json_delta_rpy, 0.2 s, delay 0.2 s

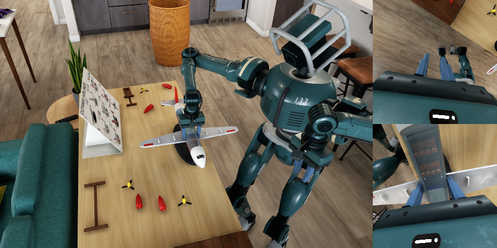R 306 -323 115, 0 -1 -100, 86 -50 1, 58. L 404 230 377, 1 0 -100, -26 -96 0, 29. Base. Camera 1077 421 1069, -54 -55 -64, -71 70 1

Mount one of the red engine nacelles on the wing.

{"right": {"position": {"x": 0.2, "y": 0.0, "z": 4.1}, "grip": 0.62}}
